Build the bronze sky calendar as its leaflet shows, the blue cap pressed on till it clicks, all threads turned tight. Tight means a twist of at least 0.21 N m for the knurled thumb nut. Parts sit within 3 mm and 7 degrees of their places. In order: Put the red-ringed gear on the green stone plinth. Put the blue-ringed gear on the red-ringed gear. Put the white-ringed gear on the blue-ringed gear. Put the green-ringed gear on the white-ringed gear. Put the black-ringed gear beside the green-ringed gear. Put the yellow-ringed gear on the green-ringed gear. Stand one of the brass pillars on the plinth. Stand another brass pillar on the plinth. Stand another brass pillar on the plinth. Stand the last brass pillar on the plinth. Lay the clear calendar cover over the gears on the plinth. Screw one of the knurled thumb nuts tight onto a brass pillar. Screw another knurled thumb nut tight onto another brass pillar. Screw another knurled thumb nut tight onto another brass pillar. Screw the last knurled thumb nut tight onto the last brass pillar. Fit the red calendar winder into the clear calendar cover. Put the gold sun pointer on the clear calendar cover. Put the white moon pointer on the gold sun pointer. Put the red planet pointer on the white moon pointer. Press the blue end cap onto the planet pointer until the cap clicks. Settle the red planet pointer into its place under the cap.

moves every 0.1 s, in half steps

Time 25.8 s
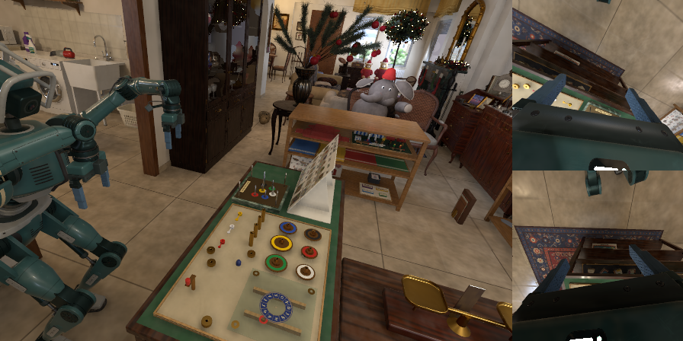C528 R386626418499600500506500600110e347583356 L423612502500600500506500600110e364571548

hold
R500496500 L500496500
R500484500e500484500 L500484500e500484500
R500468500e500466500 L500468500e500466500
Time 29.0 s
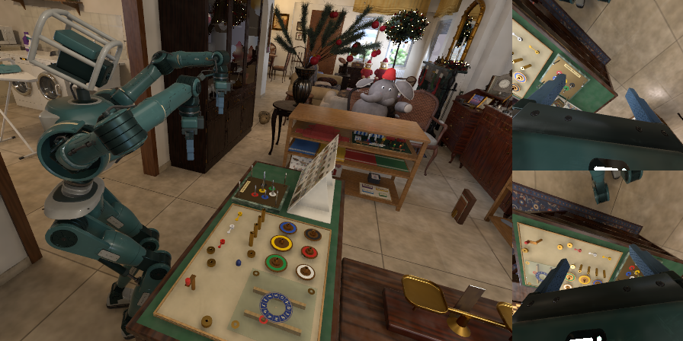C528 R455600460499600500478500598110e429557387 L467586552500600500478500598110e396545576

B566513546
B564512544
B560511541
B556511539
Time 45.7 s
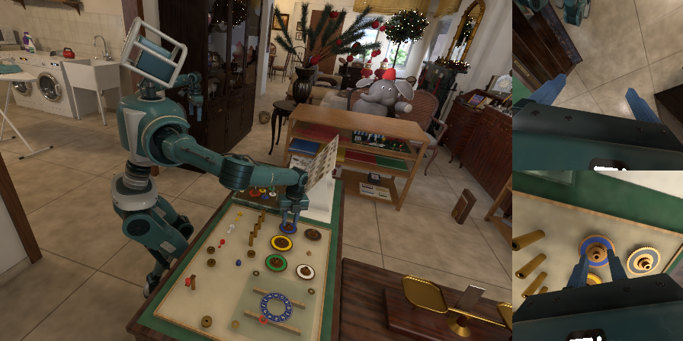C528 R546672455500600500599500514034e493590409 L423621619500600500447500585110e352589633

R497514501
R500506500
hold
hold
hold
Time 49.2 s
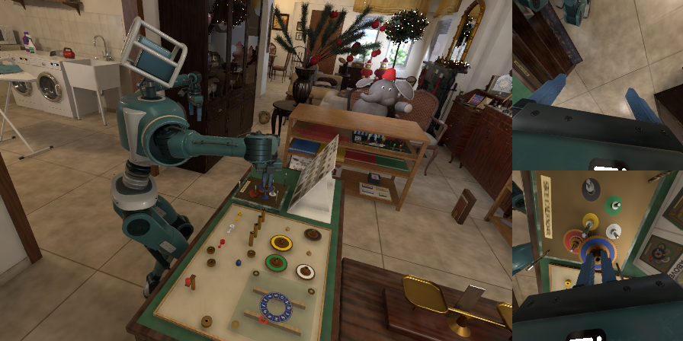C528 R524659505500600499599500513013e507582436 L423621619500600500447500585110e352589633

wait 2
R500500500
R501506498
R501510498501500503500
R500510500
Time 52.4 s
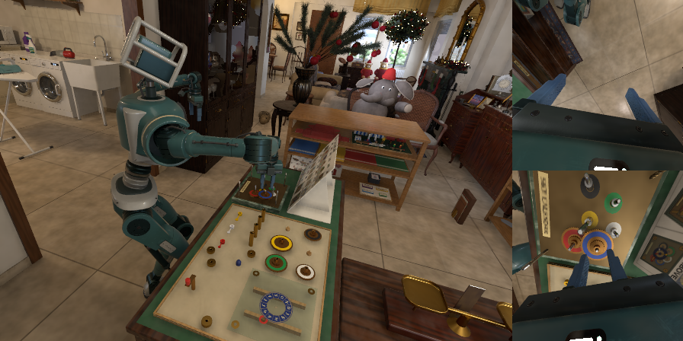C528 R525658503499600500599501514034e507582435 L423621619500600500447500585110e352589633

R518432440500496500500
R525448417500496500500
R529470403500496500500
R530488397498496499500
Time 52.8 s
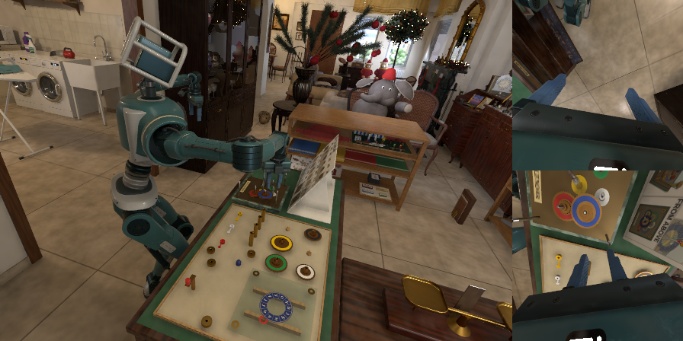C528 R531649485499600501599500517034e499581420 L423621619500600500447500585110e352589633

R531498395498496499500
R532500393498496499500
R534500394498496499500
R531500395500494500500
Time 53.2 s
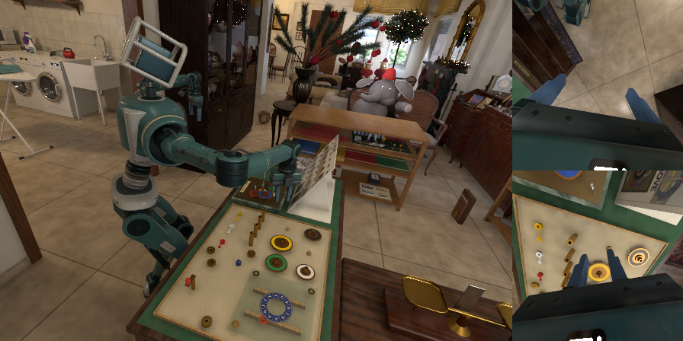C528 R538649461500600500598500520034e490586406 L423621619500600500447500585110e352589633

R530500397500494500500
R531500395498494499500
R531500395498494499500
R532500393
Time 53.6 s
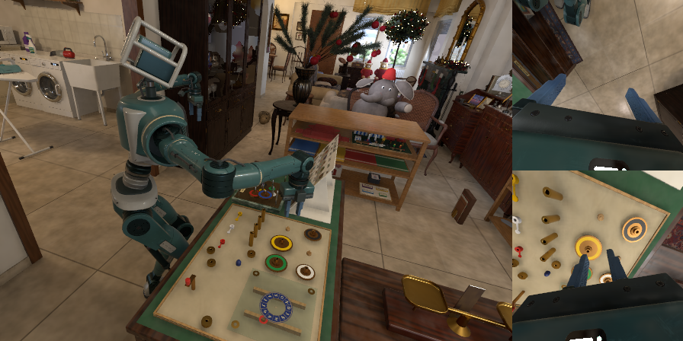C528 R545648438500600501597500525034e482590398 L423621619500600500447500585110e352589633

R531502395498496499500
R530504397498494499500
R530506397500494500500
R532520402500496500500
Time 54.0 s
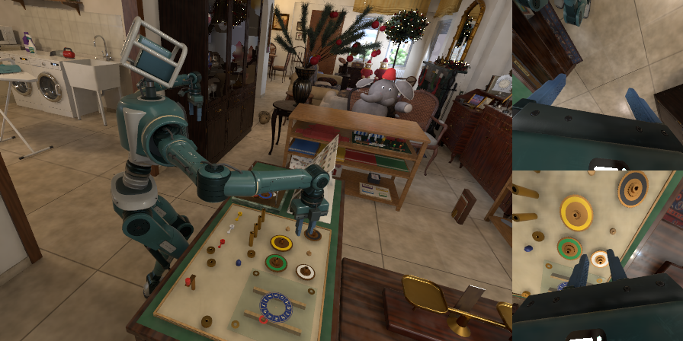C528 R552650415500600501596500528034e479591396 L423621619500600500447500585110e352589633

R528540407498496499500
R522558429e516496512 Le500502500
R515570456498498499500
R510560480
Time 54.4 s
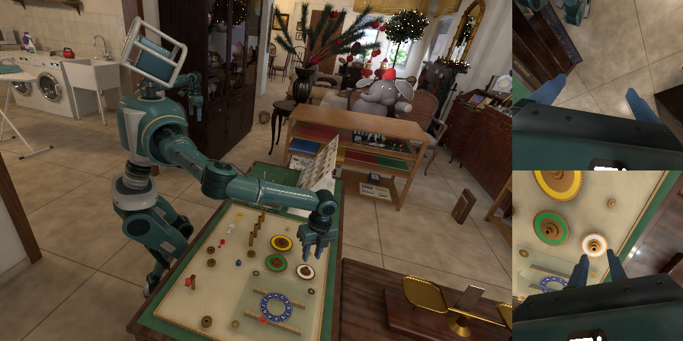C528 R556662401500600500595500530034e482591399 L423621619500600500447500585110e352589633

R503544495
R502522501
R500510500
R500504500
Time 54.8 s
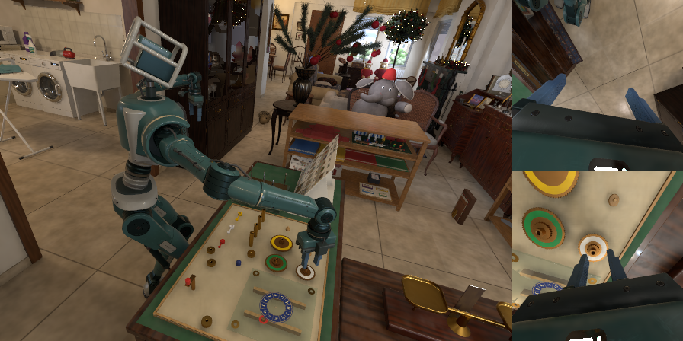C528 R556667401500600500595500530034e483592400 L423621619500600500447500585110e352589633

hold
hold
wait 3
R497506501
R495512501
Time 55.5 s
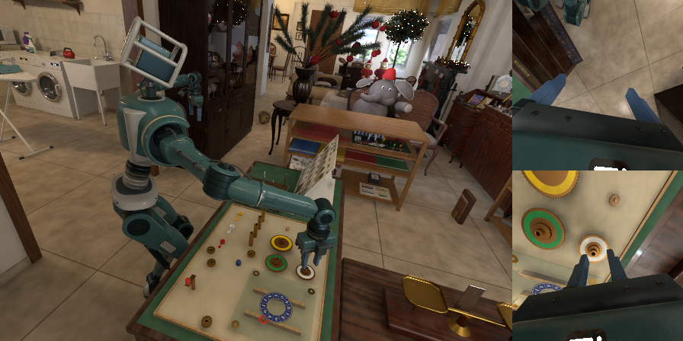C528 R556668401500600500595500530034e483592400 L423621619500600500447500585110e352589633

R491518499
R491522499502498501500
R493520500
R496514500
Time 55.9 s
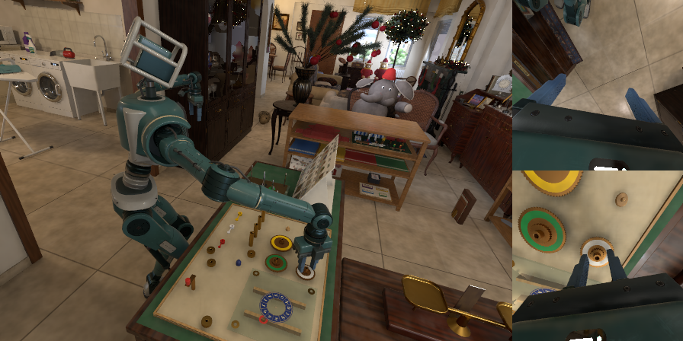C528 R554672401500600500595500531034e483593399 L423621619500600500447500585110e352589633

hold
hold
hold
R500500500500500500466
hold
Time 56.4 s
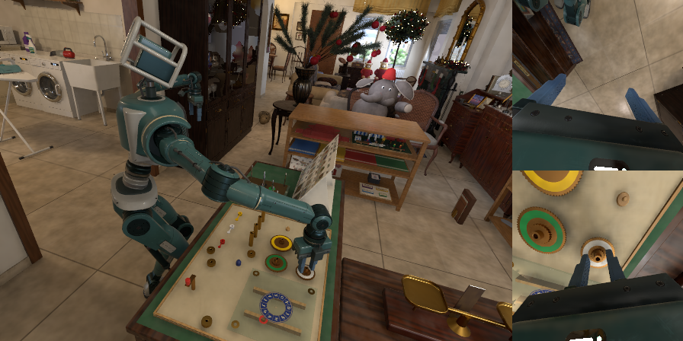C528 R554673401500600500595500531026e483593399 L423621619500600500447500585110e352589633

hold
hold
hold
hold
R500494500
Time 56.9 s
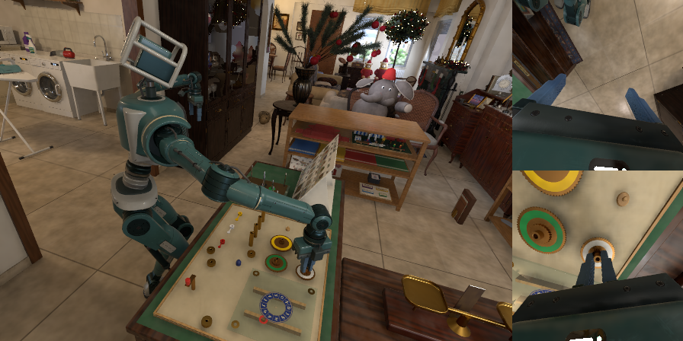C528 R554673401500600500595500531013e483593399 L423621619500600500447500585110e352589633

R500482500
R501460503
R499436506
R495418520
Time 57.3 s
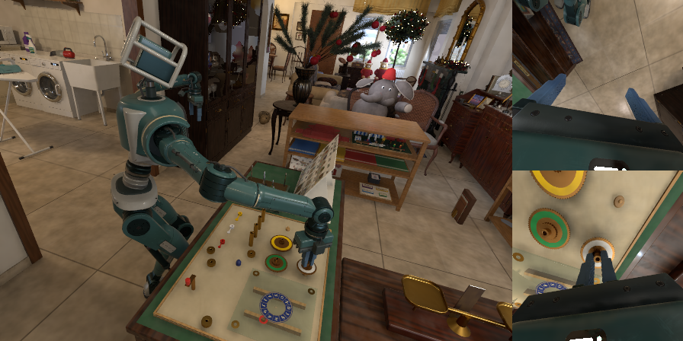C528 R554667401500600500595500531013e481592398 L423621619500600500447500585110e352589633

R493412542
R489426568
R485450589
R481474603
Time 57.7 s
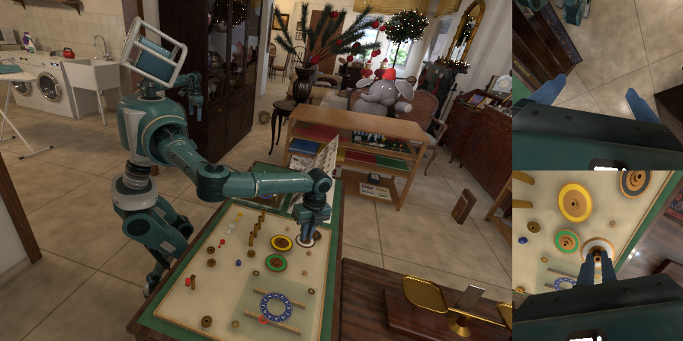C528 R551649416500600500595500531013e479591396 L423621619500600500447500585110e352589633

R481490608
R481496608
R480498610
R480500610
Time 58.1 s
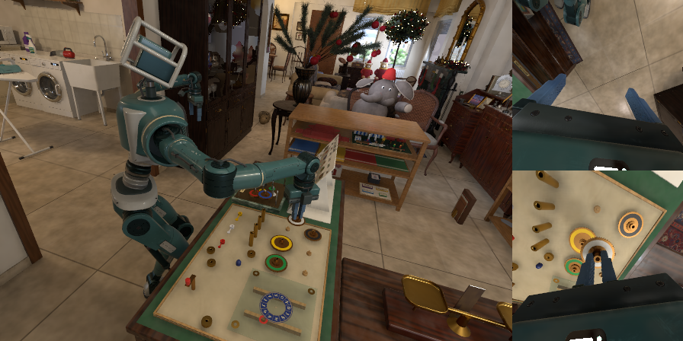C528 R547648440500600500595500531013e483590400 L423621619500600500447500585110e352589633

R480500610
R482500611e542480542
R482498611e544476548
R481498608500500500500e543480552
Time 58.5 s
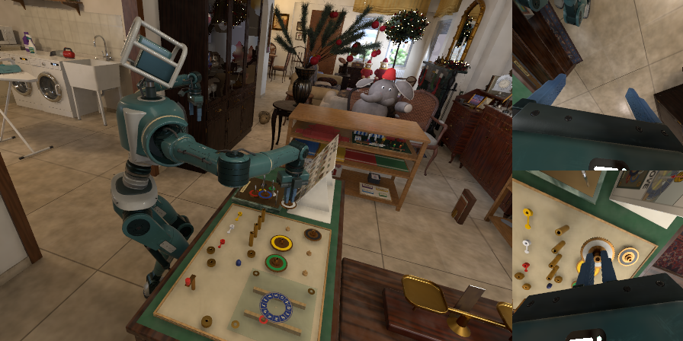C528 R543648464500600500595500531013e492586409 L423621619500600500447500585110e352589633

R480500610e545482560
R480498610e544482567
R480498610
R481502608502500501500
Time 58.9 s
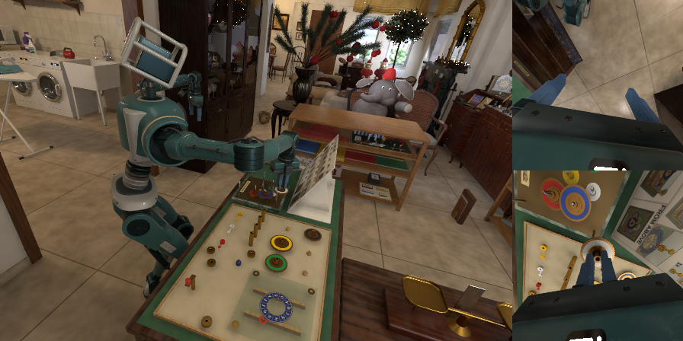C528 R538648488500600500595500531013e502582423 L423621619500600500447500585110e352589633

R483508609
R483520597
R484534579500500500500
R492538551
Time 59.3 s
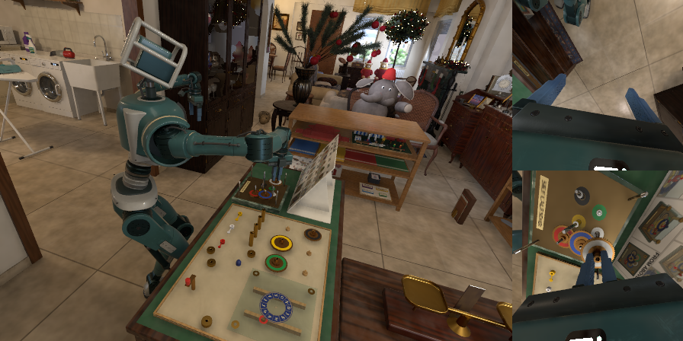C528 R534652509499600500595501531013e508583440 L423621619500600500447500585110e352589633

R496530521
R500518504
R501510498
R501504498
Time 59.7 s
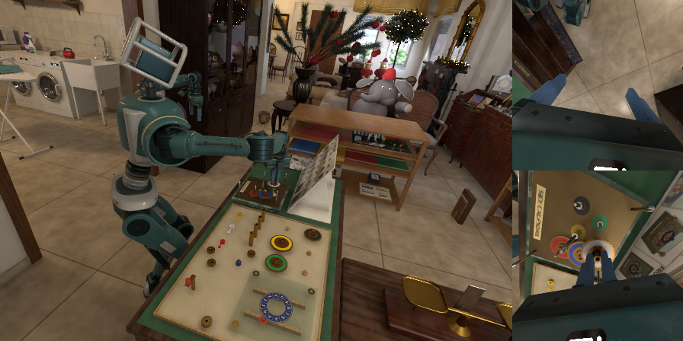C528 R534657512499600500595501531013e509585443 L423621619500600500447500585110e352589633

hold
R500500500
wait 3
R500500500
R500504500
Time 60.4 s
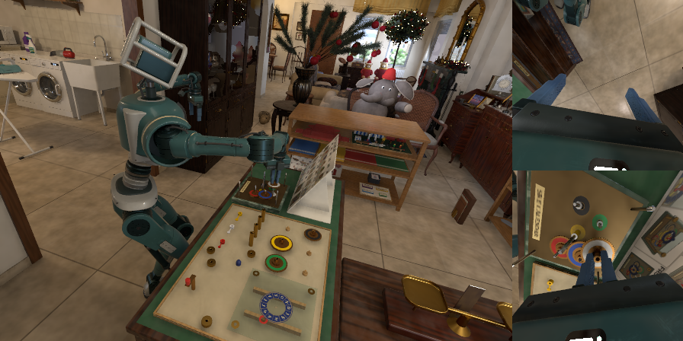C528 R534658512499600500595501531013e509585443 L423621619500600500447500585110e352589633

R501510498e500500500
R501510498503502499500e500498500
R500508500
R498508499500500500500
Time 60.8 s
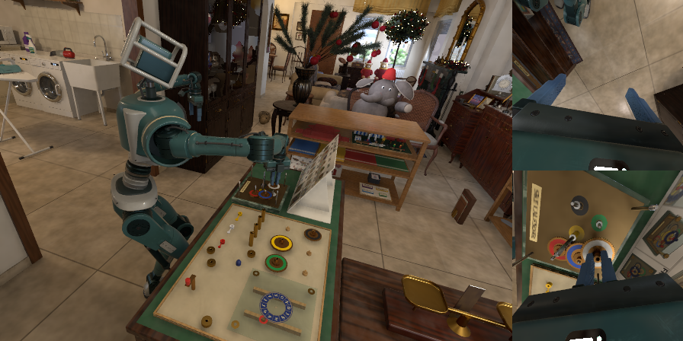C528 R534660512500600501595500530013e509585443 L423621619500600500447500585110e352589633

R498510499 L500500500
R500512500
R500510500
R500510500
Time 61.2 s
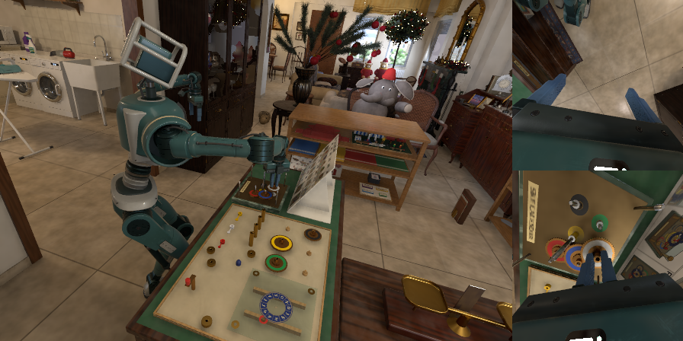C528 R534662512500600501595500530013e510586444 L423621619500600500447500585110e352589633

R500510500
R500510500
R500510500
R500510500
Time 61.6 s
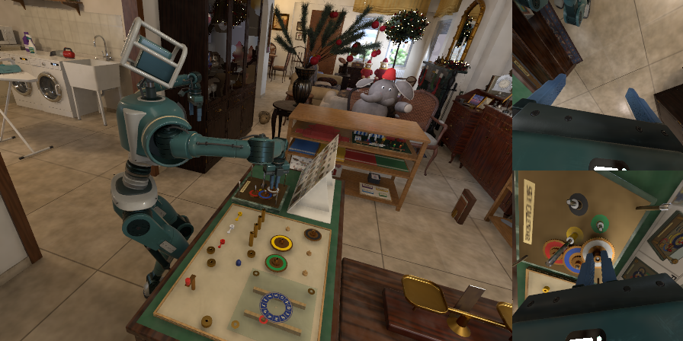C528 R534665512500600501595500530013e510587444 L423621619500600500447500585110e352589633

R500508500
R500508500
R500508500
hold
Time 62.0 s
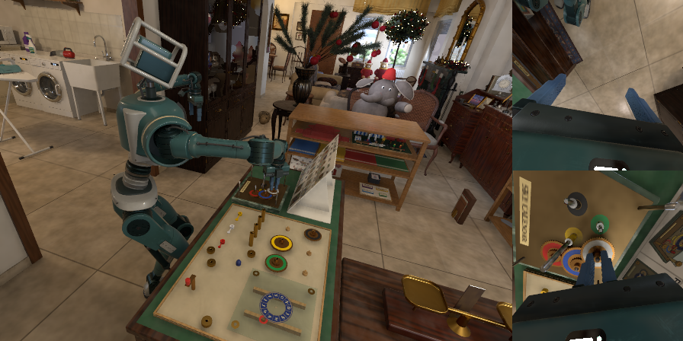C528 R534667512500600501595500530013e510588444 L423621619500600500447500585110e352589633

hold
R500504500500500500521
hold
hold
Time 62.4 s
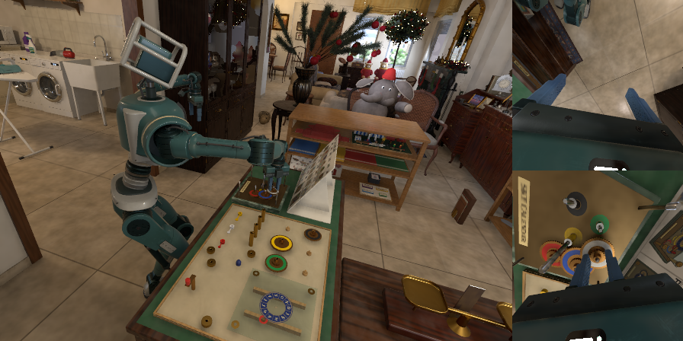C528 R534667512500600500595500530032e510588444 L423621619500600500447500585110e352589633

hold
R499496502
R500488500
R500476500
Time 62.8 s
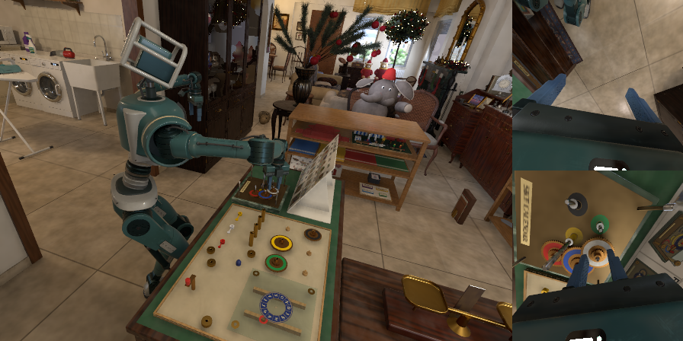C528 R534665512500600501595500530034e510588444 L423621619500600500447500585110e352589633

R500456493
R499438483
R498434457
R499442429
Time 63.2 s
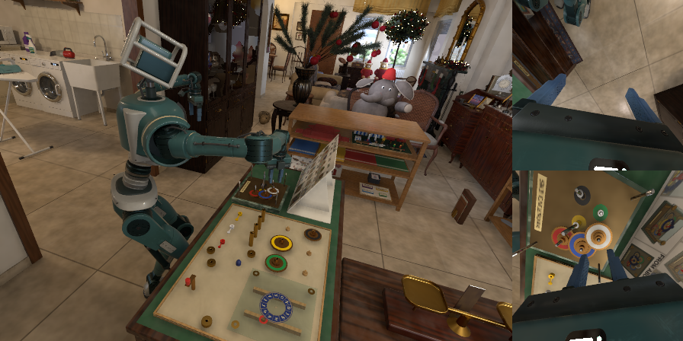C528 R534653505500600501595500530034e508583438 L423621619500600500447500585110e352589633

R500462408
R499480398e460496415
R499494394
R498500396
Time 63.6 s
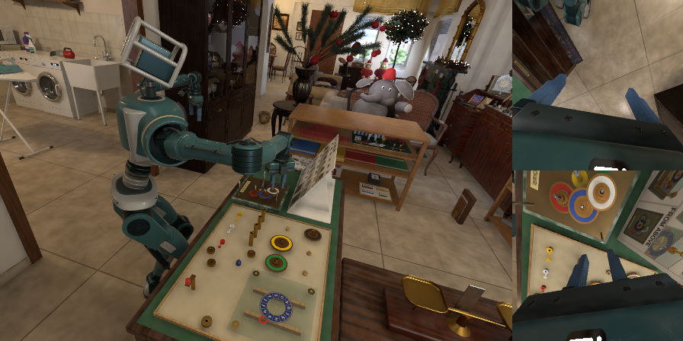C528 R533648483500600501595500530034e499583419 L423621619500600500447500585110e352589633

R496502395
R498500396498500499500
R499500394
R499500394
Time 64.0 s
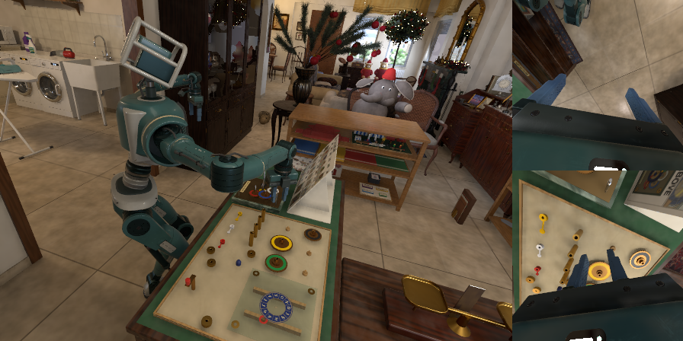C528 R533649463500600501595500530034e487588403 L423621619500600500447500585110e352589633

R497500393
R498500396
R498500396498500499500
R498502396
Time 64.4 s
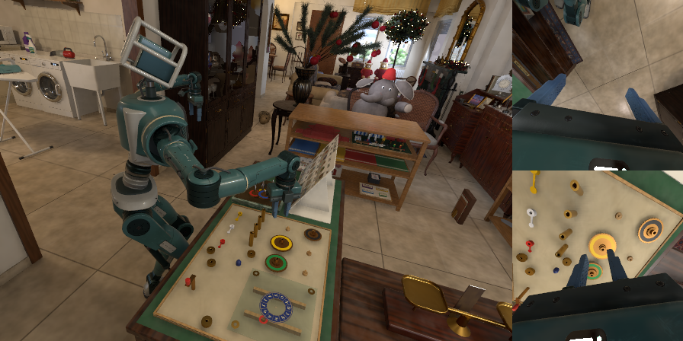C528 R533649436500600501595499530034e473594392 L423621619500600500447500585110e352589633

R498506396
R497514397e455524482
R498532407e460526485
R500552420
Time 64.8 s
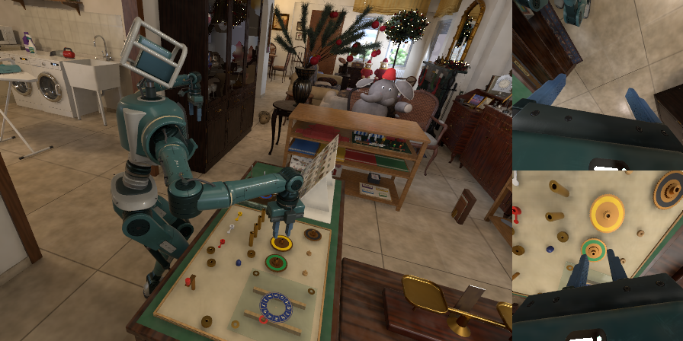C528 R532654415500600501595500530034e463599388 L423621619500600500447500585110e352589633

R501564444
R501566472
R499548490
R499528497
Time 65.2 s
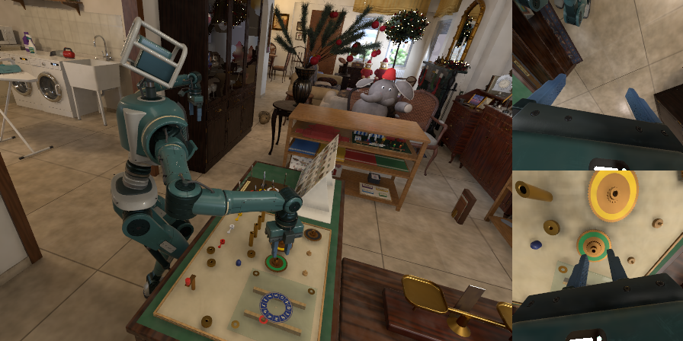C528 R532666409500600500595500530034e461599387 L423621619500600500447500585110e352589633

R500514500
R502506501
R502502501
hold
hold
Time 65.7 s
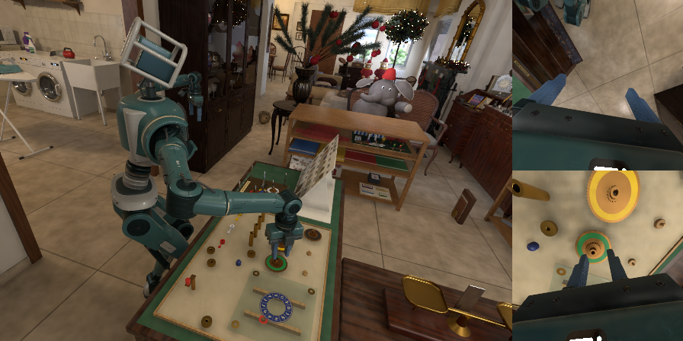C528 R532667409500600500595500530034e461599387 L423621619500600500447500585110e352589633

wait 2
R497506501
R493512500
R490518501
R488522500
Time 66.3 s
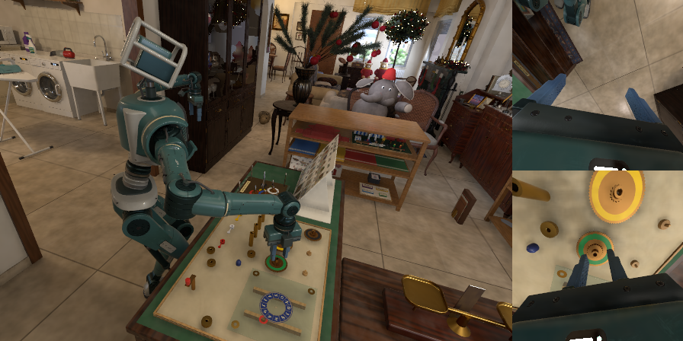C528 R531670409500600500595500530034e461599387 L423621619500600500447500585110e352589633

R493520500
R497516501499500502500
hold
R500502500
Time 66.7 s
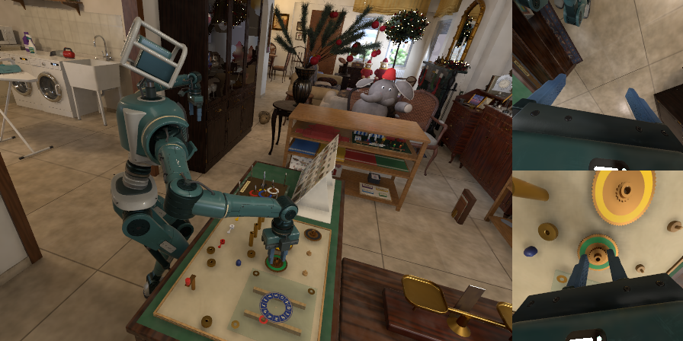C528 R530673409499600500595501530034e461599387 L423621619500600500447500585110e352589633

hold
hold
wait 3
Re503490499
hold
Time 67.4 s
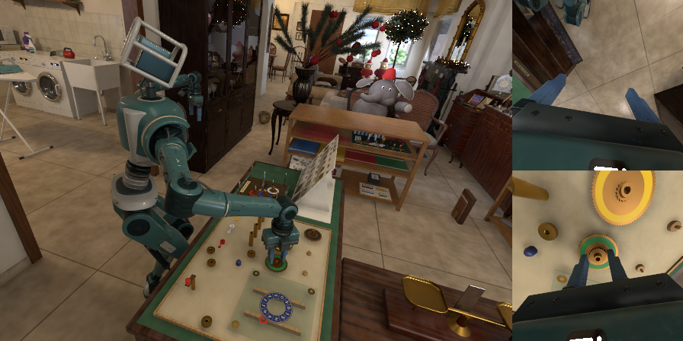C528 R530673409499600500595501530034e461598387 L423621619500600500447500585110e352589633

Re503490499
hold
hold
hold
R500500500500500500466
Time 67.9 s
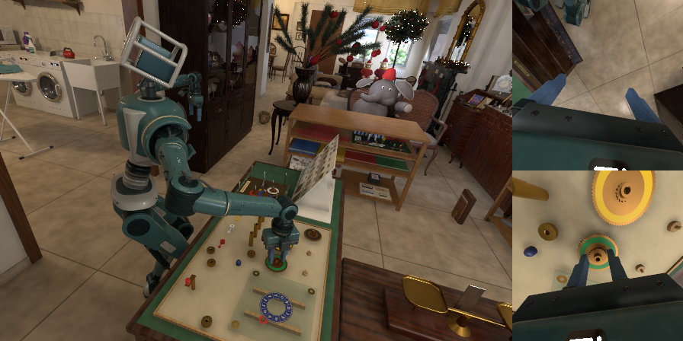C528 R530673409499600500595501530034e461597387 L423621619500600500447500585110e352589633

hold
hold
hold
hold
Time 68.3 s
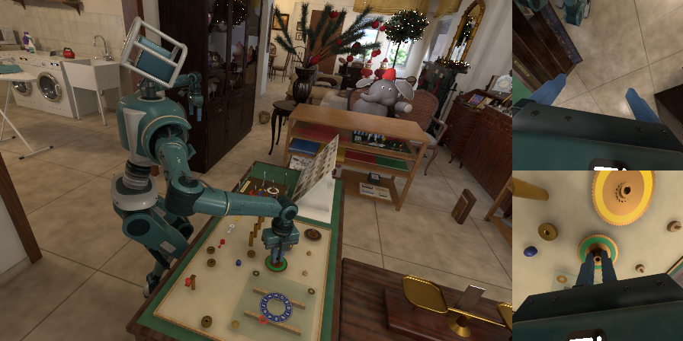C528 R530673409500600500595500530014e461597387 L423621619500600500447500585110e352589633

hold
R500496500
R500486500
R500468500
R499442502
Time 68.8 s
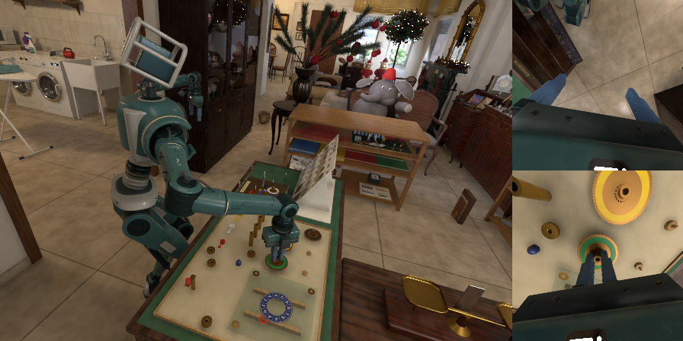C528 R530670409499600500595501530013e461597387 L423621619500600500447500585110e352589633

R498420503
R499406509498500499500
R501398514
R500396526
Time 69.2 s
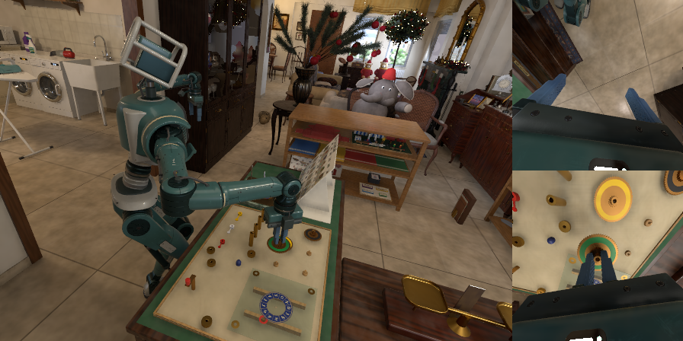C528 R530650411500600499595500530013e459596386 L423621619500600500447500585110e352589633

R500404542
R502416562
R505434580
R505460595
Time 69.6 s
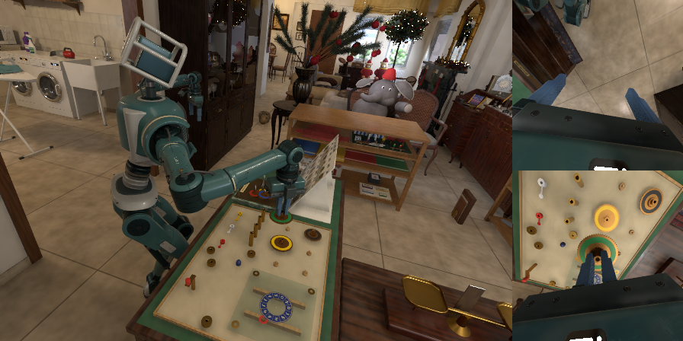C528 R530631424500600499595500530013e466594389 L423621619500600500447500585110e352589633

R505482604
R503494607
R504498608502500501500
R504498608e558480543
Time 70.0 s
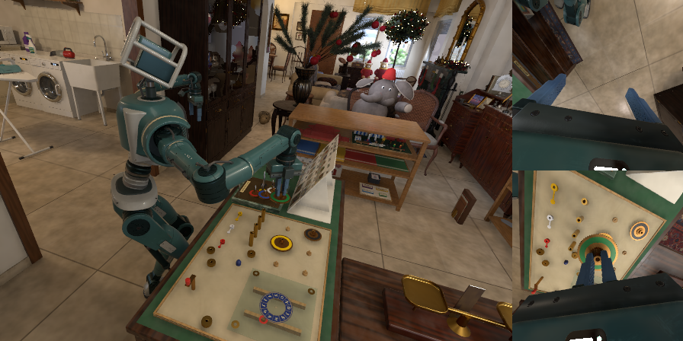C528 R531629447500600499595501530013e479591396 L423621619500600500447500585110e352589633

R504500608e560476551
R504498608e558474554
R505498606e559480561
R504498608e557482568
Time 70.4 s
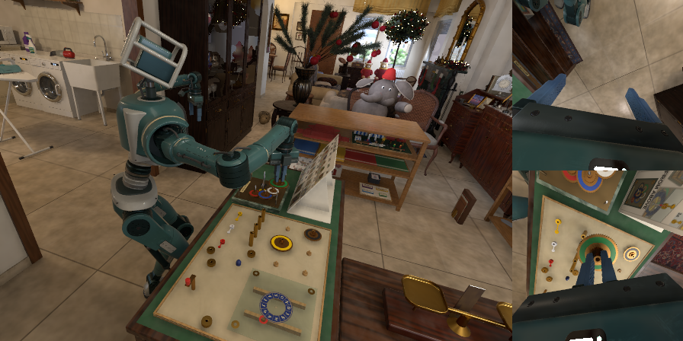C528 R532629471500600499595500530013e492586409 L423621619500600500447500585110e352589633

R504500608
R504498608
R504498608500498500500
R503500607
